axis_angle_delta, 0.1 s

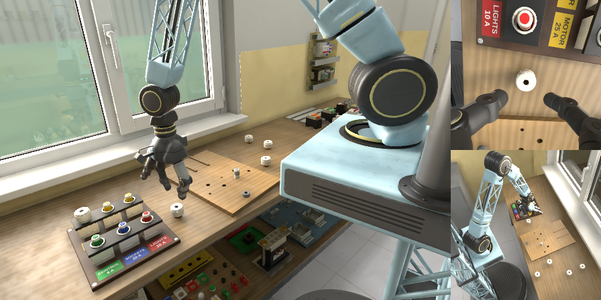R 537 218 105, -1 0 -100, 100 -8 -1, 50, tips 0 -38 176, 30 122 159, 0 36 178, -30 124 157. Camera -50 644 544, 60 -69 -41, -77 -64 -5

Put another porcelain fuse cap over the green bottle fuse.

position: 0.0 0.0 -0.2; gripper: 5.0; thumb: 0.0 0.0 0.0; index: 0.0 0.3 -0.3; middle: 0.0 0.1 0.0; ring: 0.0 0.0 0.0
